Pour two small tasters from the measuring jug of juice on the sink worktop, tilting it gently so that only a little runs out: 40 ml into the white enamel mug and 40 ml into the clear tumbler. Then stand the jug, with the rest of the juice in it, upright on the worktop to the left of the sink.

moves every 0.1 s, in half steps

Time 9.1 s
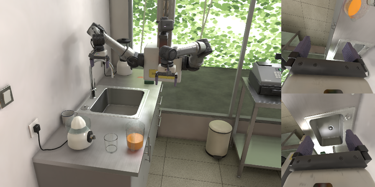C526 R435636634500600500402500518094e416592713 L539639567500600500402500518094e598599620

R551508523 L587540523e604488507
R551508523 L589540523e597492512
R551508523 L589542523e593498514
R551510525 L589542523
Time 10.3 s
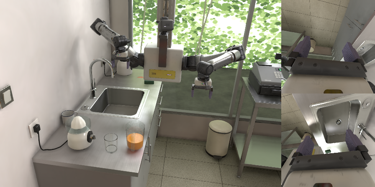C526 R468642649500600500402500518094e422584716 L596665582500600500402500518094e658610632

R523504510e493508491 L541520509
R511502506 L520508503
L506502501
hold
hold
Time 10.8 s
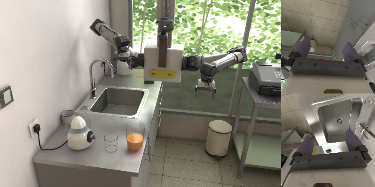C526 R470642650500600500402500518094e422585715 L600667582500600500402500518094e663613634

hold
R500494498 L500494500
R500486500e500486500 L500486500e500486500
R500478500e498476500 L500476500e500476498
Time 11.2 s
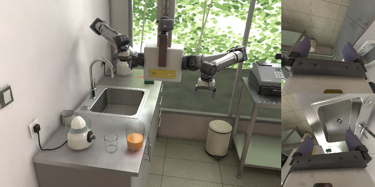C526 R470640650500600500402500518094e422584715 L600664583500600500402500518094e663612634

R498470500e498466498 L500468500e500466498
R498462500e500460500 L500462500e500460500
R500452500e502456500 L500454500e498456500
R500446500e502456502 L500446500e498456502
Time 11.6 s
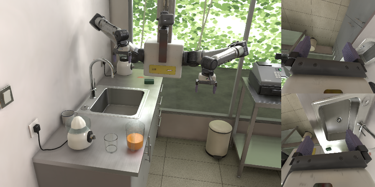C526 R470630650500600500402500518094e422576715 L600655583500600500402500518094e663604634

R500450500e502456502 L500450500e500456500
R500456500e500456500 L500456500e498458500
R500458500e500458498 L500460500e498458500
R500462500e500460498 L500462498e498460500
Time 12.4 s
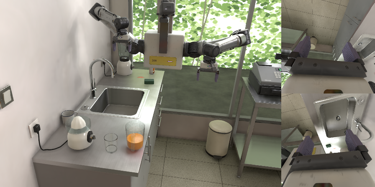C526 R470611650500600500402500518094e422557716 L600636582500600500402500518094e663585634

R500462500e500460498 L500462500e500460500
R500460500e500460498 L500462500e500460500
R500460500e500460500 L500462500e500460500
R500460500e500460500 L500460500e500460500
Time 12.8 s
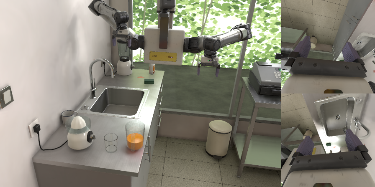C526 R470603650500600500402500518094e422549716 L600628583500600500402500518094e663576634

R500460500e500458500 L500458500e500458500
R500458500e500458500 L500458500e500458500
R500460500e500458500 L500460500e500458500
R500460500e500458500 L500458500e500460500
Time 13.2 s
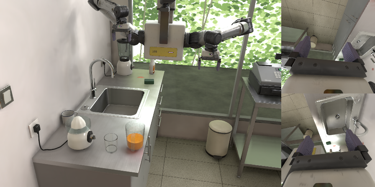C526 R470594650500600500402500518094e422539716 L600619583500600500402500518094e663567634

R500460500e500458500 L500458500e500458500
R500458500e500458500 L500458500e500458500
R500458500e500458500 L500460500e500458500
R500460500e500458498 L500460500e500460500
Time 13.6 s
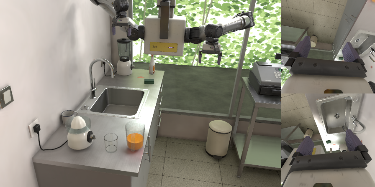C526 R470584650500600500402500518094e422530716 L600609582500600500402500518094e663558634

R500466500e498460498 L500466500e500460498
R500474500e499466496 L500474500e500466498
R500482500e498478498 L500484500e500478498
L500492500
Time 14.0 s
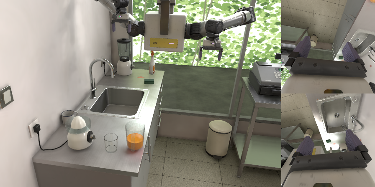C526 R470580650500600500402500518094e421523715 L600604582500600500402500518094e663551634

hold
hold
hold
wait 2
B502500495
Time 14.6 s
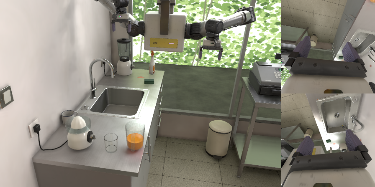C526 R470579650500600500402500518094e421523715 L600604582500600500402500518094e663551634

B506500487
B511500477
B516500466
B521501457
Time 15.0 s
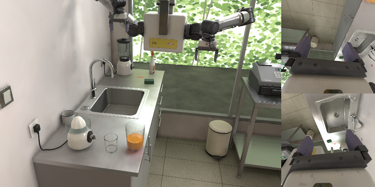C526 R465580651500600500403500525094e421523719 L590604575500600500403500525094e656551623

B526502448
B530503441
B533505435
B536507429
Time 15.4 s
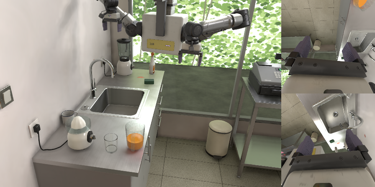C526 R453579654500600500409500541094e421523729 L563604558500600500409500541094e636551593

B538509425
B539511422
B539514421
B538517421
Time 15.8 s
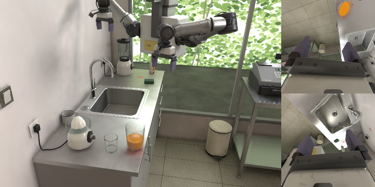C526 R440579660500600500421500561094e427523740 L525604540500600500421500561094e604551557

B536519422
B533520424
B530520428
B527520434
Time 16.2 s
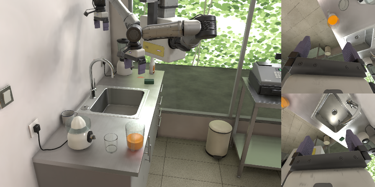C526 R434579667500600500437500578094e440523748 L489604531500600500437500578094e570551530

B523520441
B519518447
B515515456
B511513465
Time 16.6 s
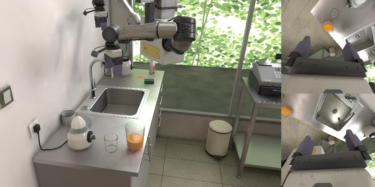C526 R433579673500600500451500587094e452523752 L465604530500600500451500587094e545551515

B508510474
B505506484
hold
hold
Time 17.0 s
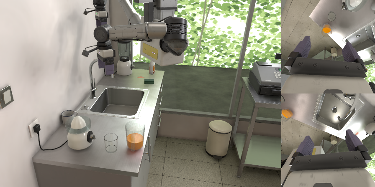C526 R434579675500600500456500590094e457523753 L457604530500600500456500590094e536551511

hold
hold
hold
hold
L498502504503500500500
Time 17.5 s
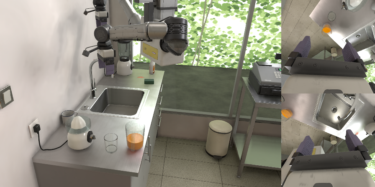C526 R434579675500600500456500590094e457523753 L458604530500600500456500590094e537551511

L494508511508498500500
L492512518516496502500
L489514527520494503500
L486518532525492503500
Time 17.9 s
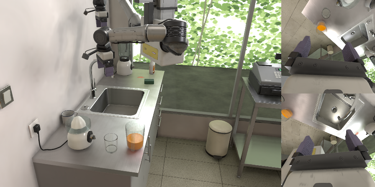C526 R434579675500600500456500590094e457523753 L456607535498599513453488587094e536553510

L482520539531490504500
L479518545534488504500
L475518549540484504500e489526494
L472516552545480504500e490530493
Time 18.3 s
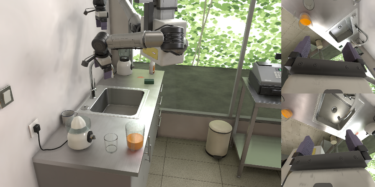C526 R434579675500600500456500590094e457523753 L451611545493592539445464575094e533559509

L468512553549476503500e489538491
L462508550554470501500e490544490
L458504546558466500500e489548491
L454500538561462497500e492552491
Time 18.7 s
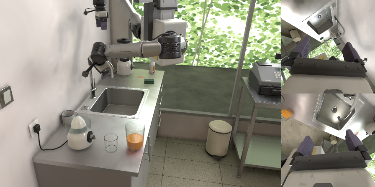C526 R434579675500600500456500590094e457523752 L442612556480569570431439540094e531568507

L448496527562456496500e495556491
L443496513564450492500e496556493
L438500496565446488500e497560494
L437508477567442483500e503564494
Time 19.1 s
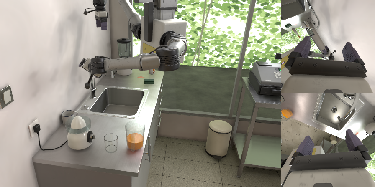C526 R434579675500600500456500590094e457523753 L429612557454534582422440481094e530580505

L437518457568438479500e507566496
L441532438569436473500e511566497
L447552421567434466500e511570500
L457572408567430461500e518570502
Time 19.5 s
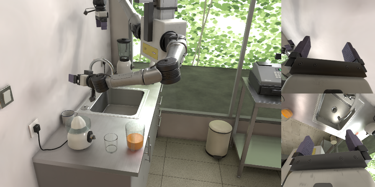C526 R434579675500600500456500590094e457523753 L417621543422510562437482424094e531594505

L471594397566430456500e523568503
L490618391565430452500e524566505
L506636387564428448500e525560506
L525652387558426442500
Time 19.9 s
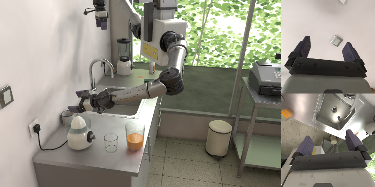C526 R434579675500600500456500590094e457523753 L416647519405523521489539409094e536608506

L547662392553430436500e524556511
L566662404546434435500e521548510
L578656423543442432500e517544512
L589640443538450433500e514540512
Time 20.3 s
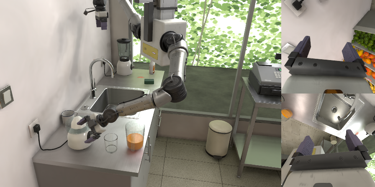C526 R434579675500600500456500590094e457523753 L430681500423564495551557436094e540618508

L593618464537460437500e510532510
L594602483535470441500e507528510
L593584500535476444500e507526510
L593570514538482447500e507524510
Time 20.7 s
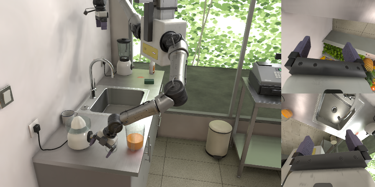C526 R434579675500600500456500590094e457523753 L449700497454589501582543462094e542625510

L589556523539486451500e504522510
L583542532541490456500e504522510
L577528537542492460500e505518509
L571518540542494466500e505518509
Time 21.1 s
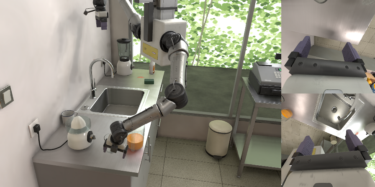C526 R434579675500600500456500590094e457523753 L469710505487594531596519481094e544629512

L563508540540496470500e505518509
L556502538539498474500e504518507
L547496535537500478500e503516509
L540492531533500482500
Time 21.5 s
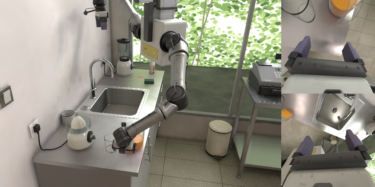C526 R434579675500600500456500590094e457523753 L481710513503582557599506486094e545633514

L533488526530500485500
L529488522529500489500
L525488518523500492500
L519490515519500493500
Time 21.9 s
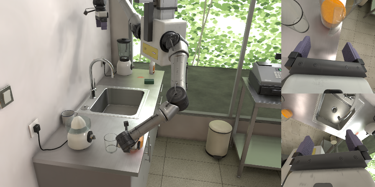C526 R434579675500600500456500590094e457523753 L487708518509569572599501487094e546635515

L514492509514500495500
L508494506509500497500
L506496503504500499500
hold
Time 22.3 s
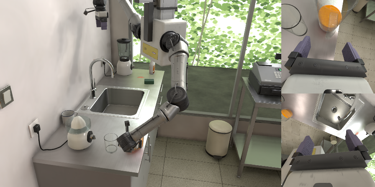C526 R434579675500600500456500590094e457523753 L488707519510564576599500487094e547635515

hold
L501510513500500500460
L502520526500500500460
L505530537500500500460
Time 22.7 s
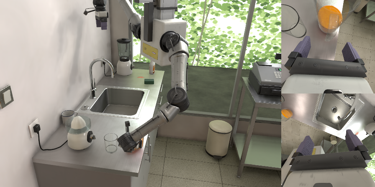C526 R434579675500600500456500590094e457523753 L489709523510564576599500487091e547636516

L506532541
L506532541500500500461
L505530537
L504522527
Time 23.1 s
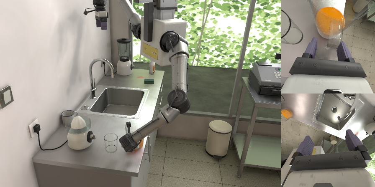C526 R434579675500600500456500590094e457523753 L490716530510564576599500487058e549640518

L502514517500498500500
L501506507
hold
hold
L500500500500500500460
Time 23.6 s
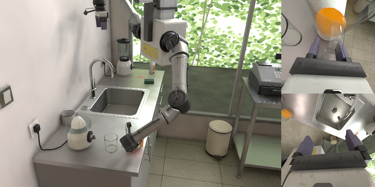C526 R434579675500600500456500590094e457523753 L490717533509564576599500488047e549641519

L500500500500500500460
L500500500500500500460
L500500500500500500460
L500500500500500500464
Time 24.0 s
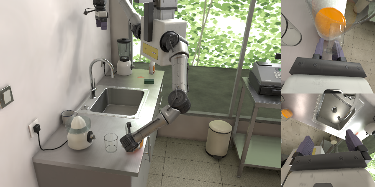C526 R434579675500600500456500590094e457523753 L490717533509564576599500488023e549641519

hold
hold
hold
hold
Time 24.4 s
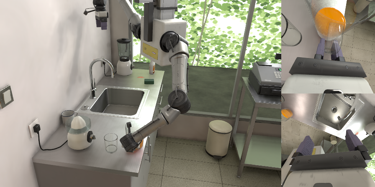C526 R434579675500600500456500590094e457523753 L490717533509564576599500488022e549641519

hold
L496498501
L493494504500496500500
L493490507500492500500
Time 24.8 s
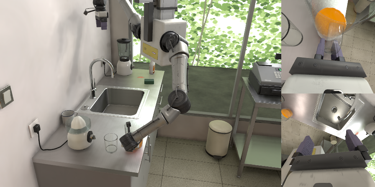C526 R434579675500600500456500590094e457523753 L489717533508565575599500490022e549641519

L497486506503490500500
L496482507504488499500
L493478510503484500500
L490472515503482500500
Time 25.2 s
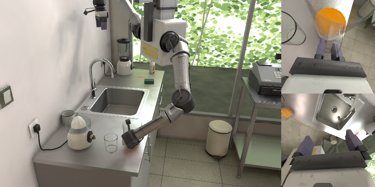C526 R434579675500600500456500590094e457523753 L488714535499566575600500501022e554639518

L487468521503478500500
L481466526500474500500
L478466532499472499500
L472462537497470497500
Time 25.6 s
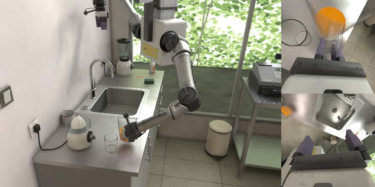C526 R434579675500600500456500590094e457523753 L484707542484569571598500522022e561635516

L466462543496468498500
L459462550493468498500
L452462554493468496500
L443460559493468496500
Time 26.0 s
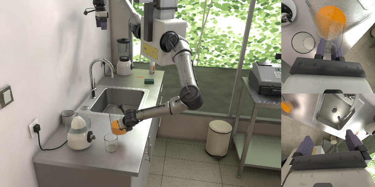C526 R434579675500600500456500590094e457523753 L474699553470575559589500546022e563632514

L442464564492468494500
L436466569490468493500
L430468569492468491500
L428470569492468491500
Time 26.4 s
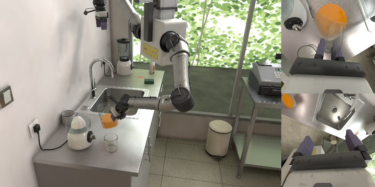C526 R434579675500600500456500590094e457523752 L460693567462583541575501566022e552636516

L428474569490468490500
L426480570490470487500
L425484569490472487500
L426488565490472487500
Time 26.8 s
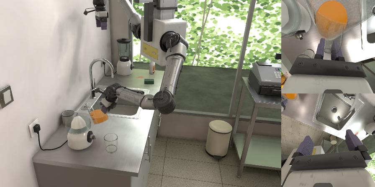C526 R434579675500600500456500590094e457523752 L444690582465591523558502582022e531645526

L431494560492472486500
L432498556492474486500
L435502554493476487500
L442506547496478487500
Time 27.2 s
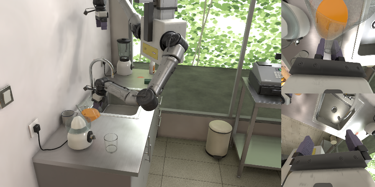C526 R434579675500600500456500590094e457523752 L429691594473596510540502592022e510650541

L451510538496480487500
L457512533496482490500
L463512527497486491500
L473514521497490494500
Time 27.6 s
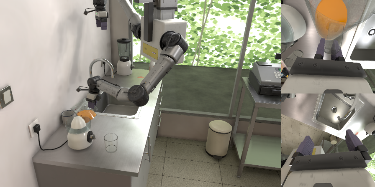C526 R434579675500600500456500590094e457523752 L420694601482598504529501596022e498650553

L478512515499492496500
L486510508500494497500
L490504504500496500500
L496500501
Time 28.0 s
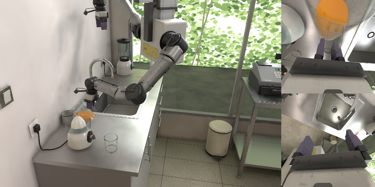C526 R434579675500600500456500590094e457523753 L418697603485599502525502597022e494650559

hold
hold
L500496500500500503500
hold
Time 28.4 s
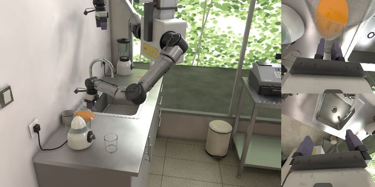C526 R434579675500600500456500590094e457523753 L418697603484599502525502597022e494650559

hold
L497496500
hold
L496492501500500500500
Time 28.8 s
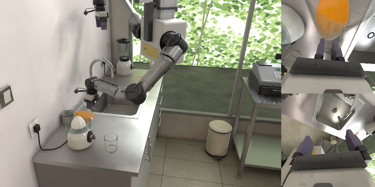C526 R434579675500600500456500590094e457523753 L418697603485599502525502597022e494650559

L494490500500500497500
L493486501499500496500
L493484501497500494500
L489484503497500491500
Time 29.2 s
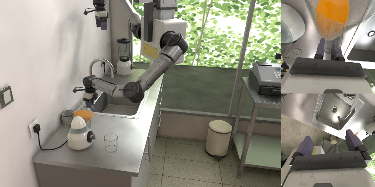C526 R434579675500600500456500590094e457523753 L416695603490600500525502597022e491648560

L487482504497500491500
L487482504497500491500
L489482503496500490500
L487482501496500490500
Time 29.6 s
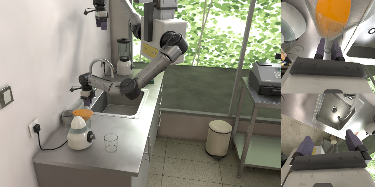C526 R434579675500600500456500590094e457523753 L414692604499600497525503597022e486644564

L487482504497500491500
L490484504497500491500
L491486503497500491500
L492488500497500491500
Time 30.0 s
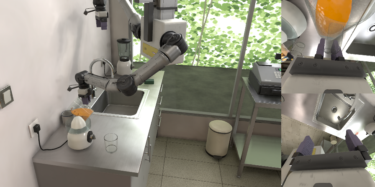C526 R434579675500600500456500590094e457523753 L412689605507600496525503597022e481641569

L493488501499500493500
L493490501499500496500
L496492501497500497500
L496494501499500499500
